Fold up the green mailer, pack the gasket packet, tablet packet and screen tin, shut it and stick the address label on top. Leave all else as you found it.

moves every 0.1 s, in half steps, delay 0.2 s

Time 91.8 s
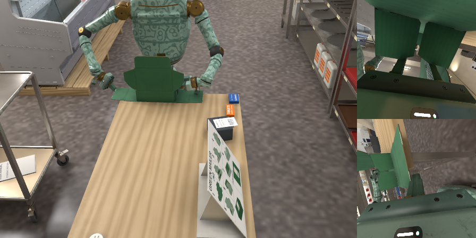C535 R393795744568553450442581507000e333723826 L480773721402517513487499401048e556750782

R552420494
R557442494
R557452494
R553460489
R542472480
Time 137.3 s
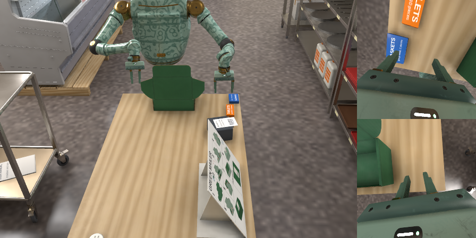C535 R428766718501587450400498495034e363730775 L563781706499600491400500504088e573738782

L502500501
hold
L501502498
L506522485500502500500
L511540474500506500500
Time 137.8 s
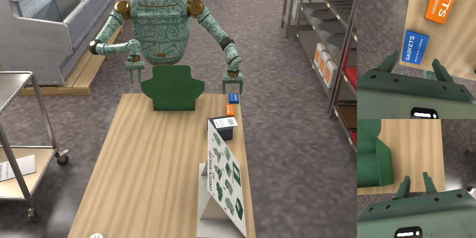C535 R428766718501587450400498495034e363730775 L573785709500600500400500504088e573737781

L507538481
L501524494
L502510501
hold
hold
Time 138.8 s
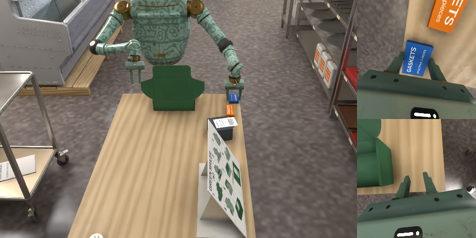C535 R428766718501587450400498495034e363730775 L575793705500600500400500506057e569737777

L502460501
L502430501
L500446500
hold
hold
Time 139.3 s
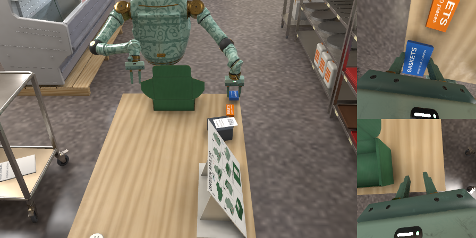C535 R428766718501587450400498495034e363730775 L575785705500600500400500506056e571735777

hold
hold
hold
L500496504
hold
hold
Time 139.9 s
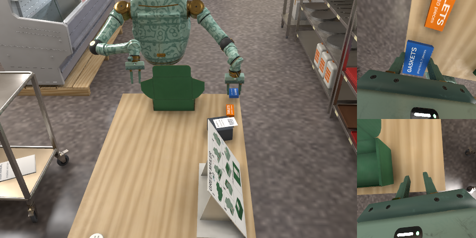C535 R428766718501587450400498495034e363730775 L575783705500600500400500506056e572735777

hold
L499498502
hold
L477490500
L426474496
L386462496
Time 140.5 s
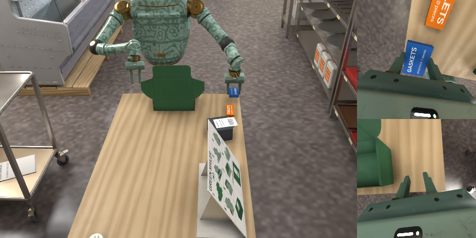C535 R428766718501587450400498495034e363730775 L574782705500600500400500506056e572735777

L373458495
L371458494
L371458494e459492460
L370462496
L369470495e458476453
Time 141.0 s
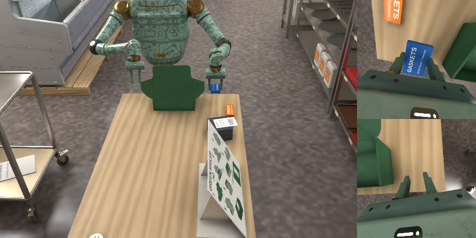C535 R428766718501587450400498495034e363730775 L544772704500600500400500506056e566735772

L369478495e449476452
L367486494e430488457
L366492496e416494461
L366496496e408494467
L366498496e401492472
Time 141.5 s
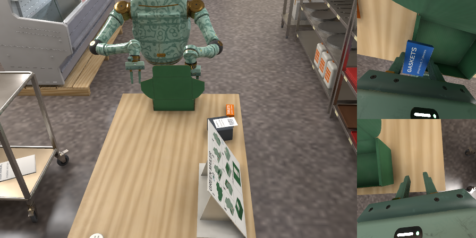C535 R428766718501587450400498495034e363730775 L508766702500600501400500506056e552731760

L367498494e395490478
L392498495
L445498498
L487498502
L503500502499498502500
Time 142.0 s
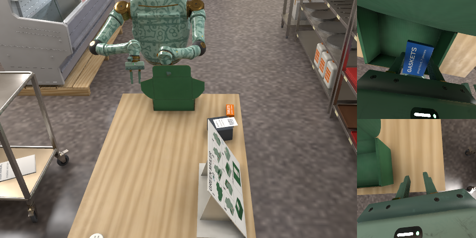C535 R428766718501587450400498495034e363730775 L476766701501600501400501506056e525728752

hold
L500498500500500500500
hold
hold
hold
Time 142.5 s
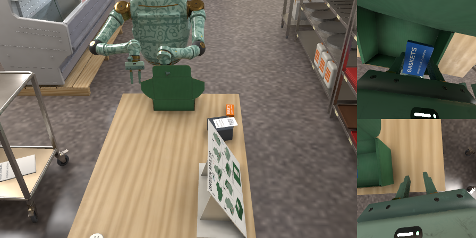C535 R428766718501587450400498495034e363730775 L475766701500600500400500506056e524728752

hold
L503542495
L503586490
L502604492
L500598493
L499570497
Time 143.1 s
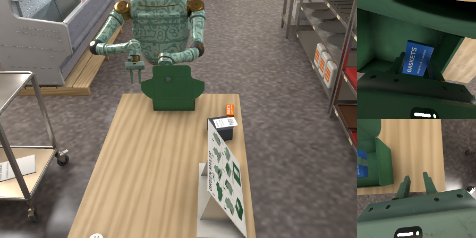C535 R428766718501587450400498495034e363730775 L476778700500600501400500506056e523731754

L500540500
hold
L500504500500500500511
hold
L499498502
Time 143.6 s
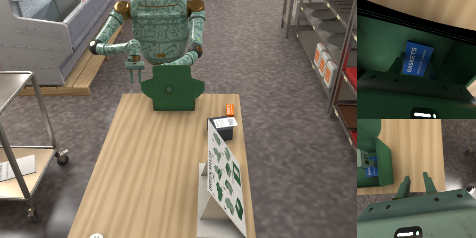C535 R428766718501587450400498495034e363730775 L476791699500600500400500506056e520735757

hold
hold
hold
L500450504
L499400509
L501380510
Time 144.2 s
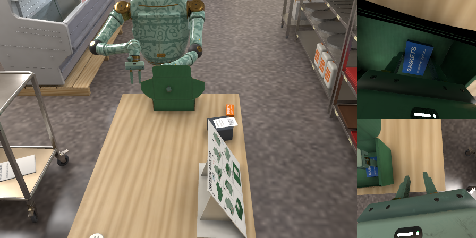C535 R428766718501587450400498495034e363730775 L476791699500600500400500506067e520735757

L511390509500500500508
L556432503493500500500
L606476497488500500500
L630496495486500501500
L633500494486500501500
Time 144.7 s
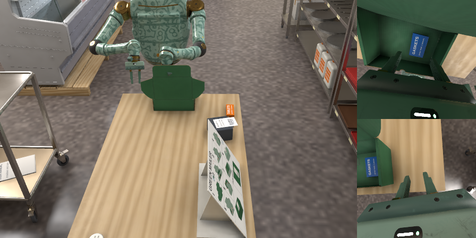C535 R428766718501587450400498495034e363730775 L481766701500600497400500506075e529730754

L632500496486500501500e593518547
L631500493484500500500e584516551
L632504489484500500500e575512551
L629510481485500498500e564508549
L621520467484500500500e546506541
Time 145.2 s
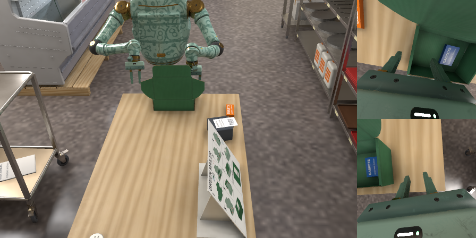C535 R428766718501587450400498495034e363730775 L516766699498598482400499506075e556736765

L613532453484500500500
L605544439482500499500
L597552429481500501500
L593554424481500501500
L585550429484500500500
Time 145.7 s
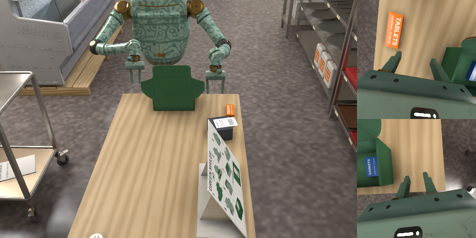C535 R428766718501587450400498495034e363730775 L548773688497595468400500507075e567737774

L550532458489500498500
L515510486
hold
hold
hold
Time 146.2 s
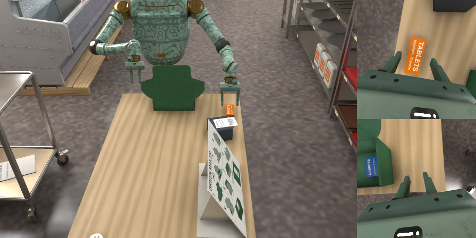C535 R428766718501587450400498495034e363730775 L565784674497591458400500507075e564734770

hold
hold
L497500501
hold
hold
hold
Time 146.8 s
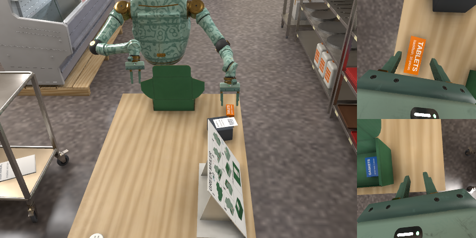C535 R428766718501587450400498495034e363730775 L565784674497591458400500507075e564734770

L502522497500502500500
L504542493
L501538494500502500500
L502522497
L500510500
